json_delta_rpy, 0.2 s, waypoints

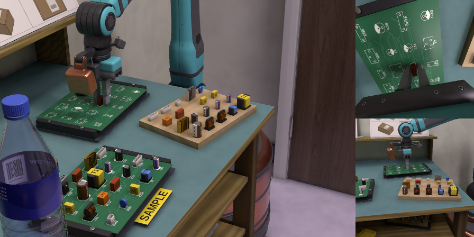R 600 97 887, 0 0 -100, -21 98 0, 17. Camera 1656 1107 1582, -72 -52 -46, -58 82 -2

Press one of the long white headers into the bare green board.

{"arm": {"position": {"x": 0.2, "y": -0.8, "z": 4.8}, "rotation": {"roll": 0.1, "pitch": 0.0, "yaw": -0.1}}}
